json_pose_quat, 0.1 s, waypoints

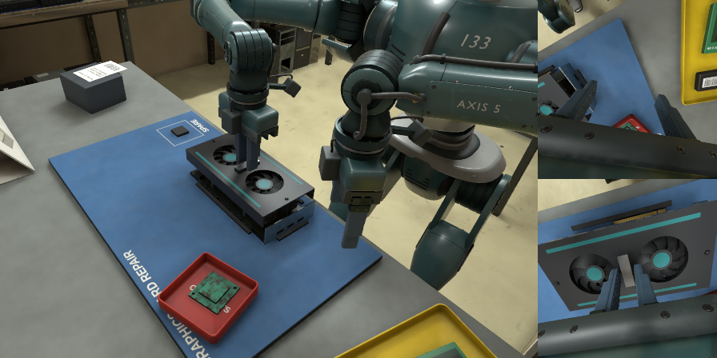R 421 -163 99, -1 0 -100, 7 100 0, 21. L 445 73 140, 0 1 -100, 67 74 1, 84. Base. Camera 833 283 544, -57 -53 -63, -71 70 5
{"right": {"position": [0.421, -0.163, 0.099], "rotation": [0.003, -0.037, -0.999, 0.001], "gripper": 0.021}, "left": {"position": [0.445, 0.073, 0.140], "rotation": [0.001, -0.360, -0.933, -0.004], "gripper": 0.084}, "base": [0.000, 0.000, 0.000]}

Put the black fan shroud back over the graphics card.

{"right": {"position": [0.421, -0.164, 0.106], "rotation": [0.001, -0.036, -0.999, -0.003]}, "left": {"position": [0.445, 0.072, 0.140], "rotation": [0.002, -0.362, -0.932, -0.001]}}
